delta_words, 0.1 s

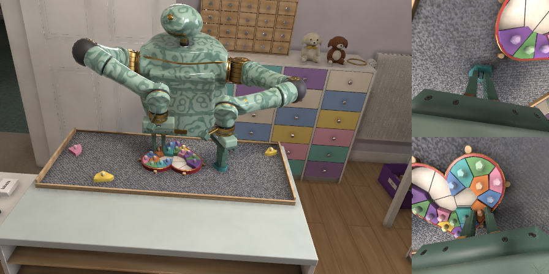R -130 694 1084, 0 100 0, -100 1 -6, 20. L 98 698 1021, 0 100 0, -42 0 91, 13. Base. Camera 734, 3 51 86, 100 -6 0

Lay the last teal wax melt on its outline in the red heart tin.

R up 4 tipaway 0 open 8 L up 4 close 4
